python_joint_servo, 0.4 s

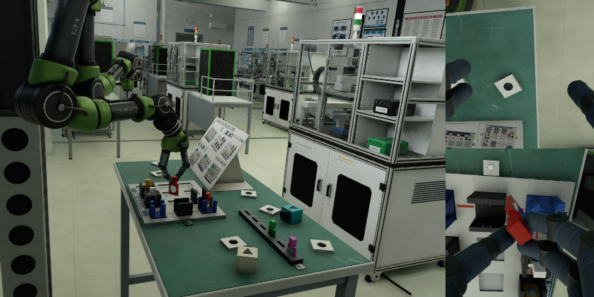R joints -33 -26 118 -19 -58 -152, 318 -106 140, -4 -5 -100, -99 -16 4, 3, tips 0 -12 144, 12 12 146, -12 4 145. L joints 56 -8 123 -16 -78 -158, 266 550 258, 0 0 -100, 17 99 0, 84, tips 0 52 146, 12 -50 147, -12 -50 147. Torso joints 816. Base. Camera 16 -1213 530, 38 89 -24, 93 -37 7
right.servo_j([-0.572, -0.462, 2.052, -0.324, -1.011, -2.657])
right.gripper.move(0.003)
right.move_thumb(0.000, -0.012, 0.144)
right.move_index(0.012, 0.012, 0.146)
right.move_middle(-0.012, 0.004, 0.145)
left.servo_j([0.980, -0.141, 2.143, -0.271, -1.354, -2.755])
left.gripper.move(0.084)
left.move_thumb(0.000, 0.052, 0.146)
left.move_index(0.012, -0.050, 0.147)
left.move_middle(-0.012, -0.050, 0.147)
torso.move(0.816)
base.move(0.000, 0.000, 0.000)

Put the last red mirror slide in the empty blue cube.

right.servo_j([-0.775, -0.509, 2.009, -0.401, -0.971, -2.491])
right.gripper.move(0.000)
right.move_thumb(0.000, -0.008, 0.143)
right.move_index(0.012, 0.008, 0.145)
left.gripper.move(0.085)
left.move_thumb(0.000, 0.052, 0.145)
